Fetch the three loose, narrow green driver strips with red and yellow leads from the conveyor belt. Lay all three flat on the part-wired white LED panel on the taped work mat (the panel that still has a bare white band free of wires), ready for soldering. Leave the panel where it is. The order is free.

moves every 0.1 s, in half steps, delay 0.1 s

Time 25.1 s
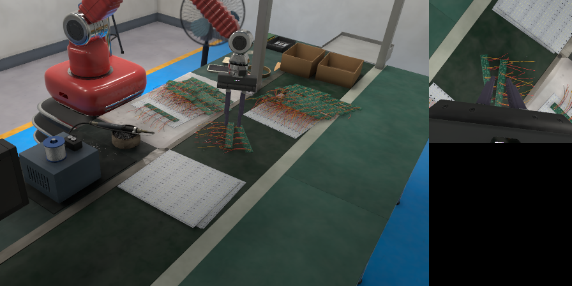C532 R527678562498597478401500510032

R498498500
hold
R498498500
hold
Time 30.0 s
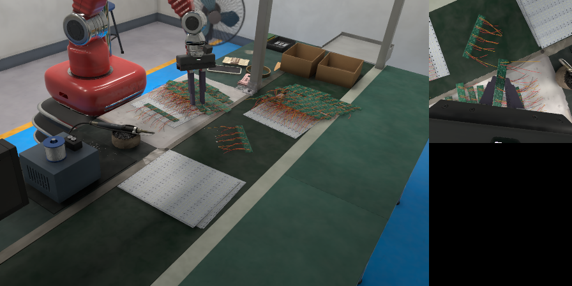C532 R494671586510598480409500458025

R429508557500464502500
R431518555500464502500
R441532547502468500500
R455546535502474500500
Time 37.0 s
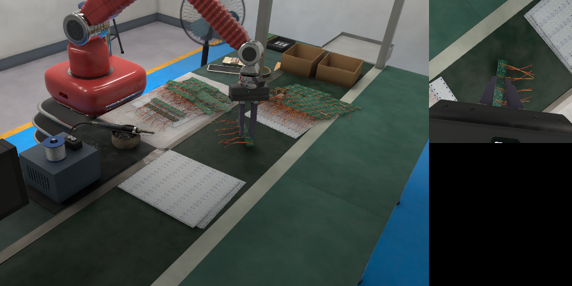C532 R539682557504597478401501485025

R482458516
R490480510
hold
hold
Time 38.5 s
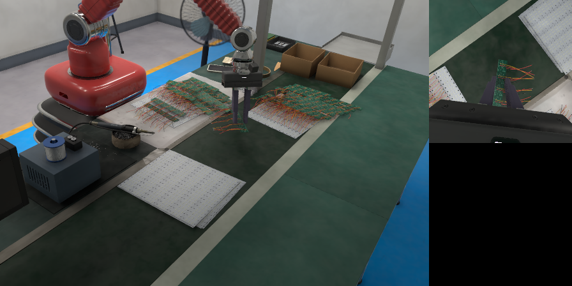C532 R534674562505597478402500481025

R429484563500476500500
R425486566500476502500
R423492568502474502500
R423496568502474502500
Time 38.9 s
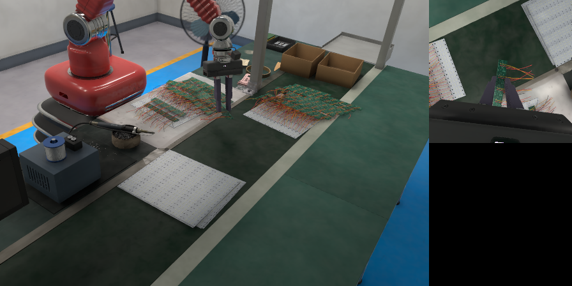C532 R519671575509597478407501464025

R423498566500474502500
R423500566500474502500
R423500568502476502500
R425502568502476500500
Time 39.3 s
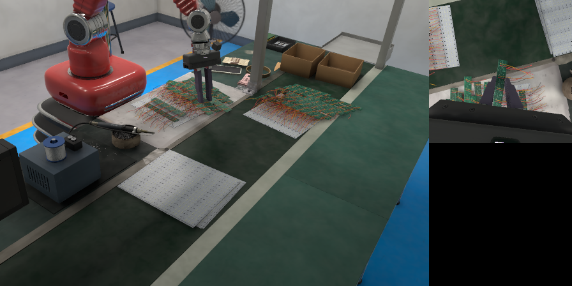C532 R501671592513597481417500444025

R427508565502476500500
R433516559502476502500
R445530549500480502500
R459542537500486500500
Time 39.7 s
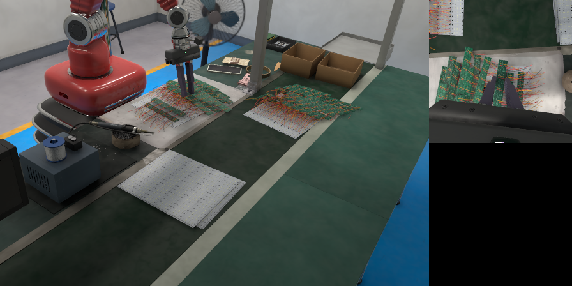C532 R485673606516597484429500430025

R476544522
R490542510
R496536502
R498524500
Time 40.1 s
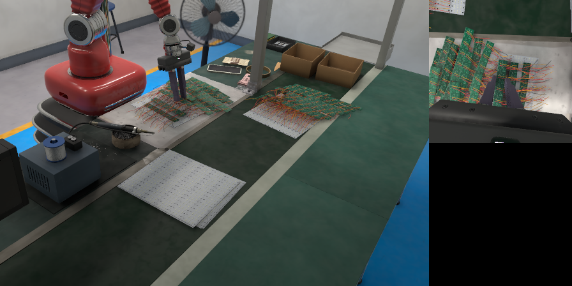C532 R479682612517597485433500426025

R500510500
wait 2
R500500500500500500510
R500500500500500500507
hold
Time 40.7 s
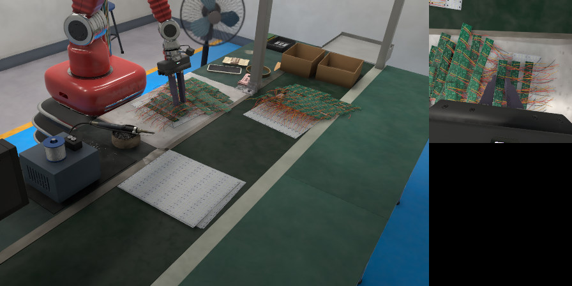C532 R479686612517597485433500426025

hold
hold
hold
R500494500
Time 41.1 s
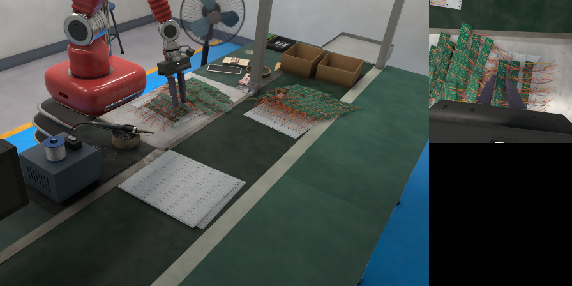C532 R479686612517597485433500426032

R500478500
R500460500
R496440504
R492424506
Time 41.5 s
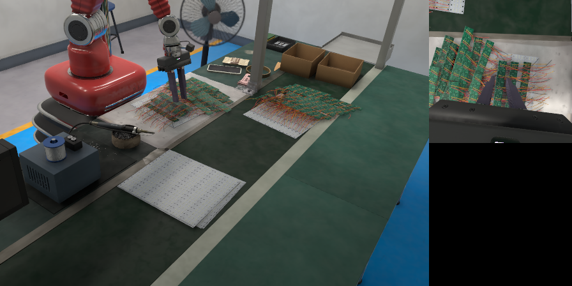C532 R479682612517597485433500426032

R488416510
R484416514
R484424514
R488440512
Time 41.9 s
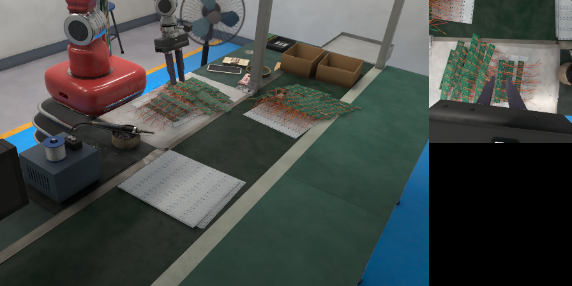C532 R476663614518597485433501426032

R494466506
hold
hold
hold
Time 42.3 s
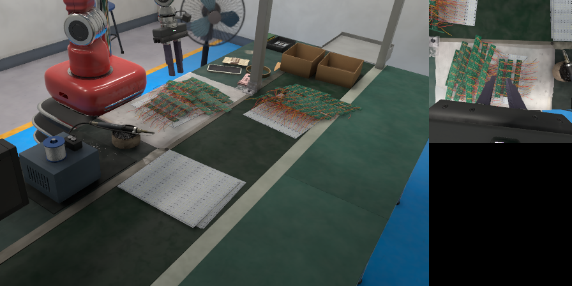C532 R475657615517597485433500426032

hold
hold
hold
R500500500
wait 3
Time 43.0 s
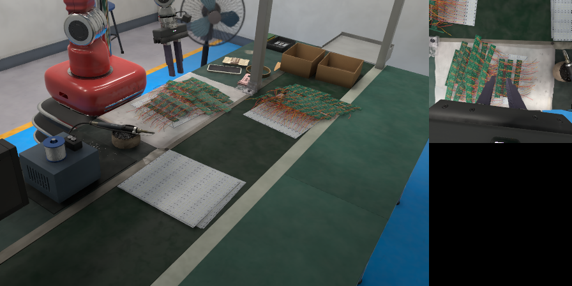C532 R475657615517597485433500426032

hold
hold
hold
hold
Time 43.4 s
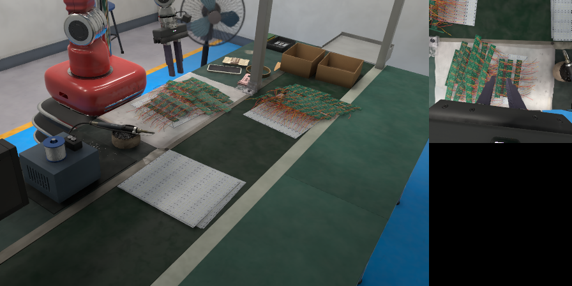C532 R475657615517597485433500426032

hold
hold
hold
hold
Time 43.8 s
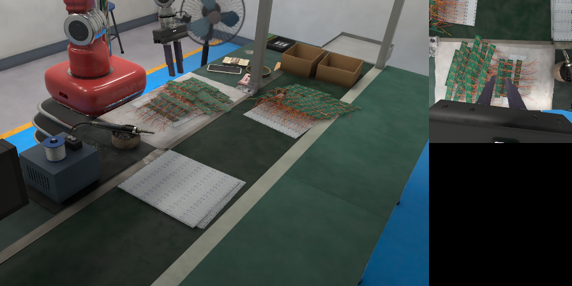C532 R475657615517597485433500426032

done
